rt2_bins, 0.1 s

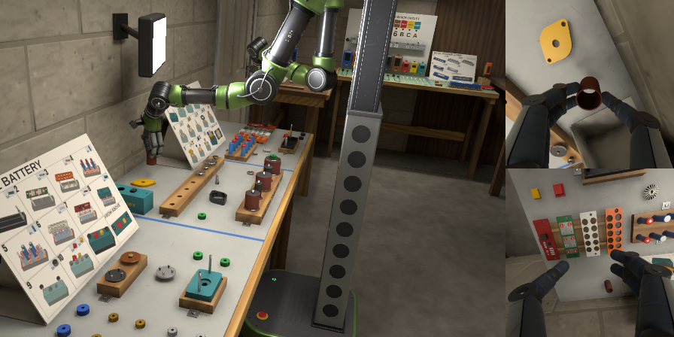R 364 -420 209, 0 0 -100, 5 100 0, 60, tips 0 -39 145, 12 38 147, -12 38 147. L 610 215 87, 1 0 -100, 79 -62 1, 29, tips 0 24 145, 12 -22 146, -12 -22 147. Base. Camera -56 1636 648, 18 -91 -36, -97 -23 8

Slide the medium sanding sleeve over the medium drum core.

0 128 128 128 128 128 128 133 128 128 128 128 128 128 128 128 128 111 126 134 128 128 128 228 128 128 128 128 129 128 128 128 128 128 128 128
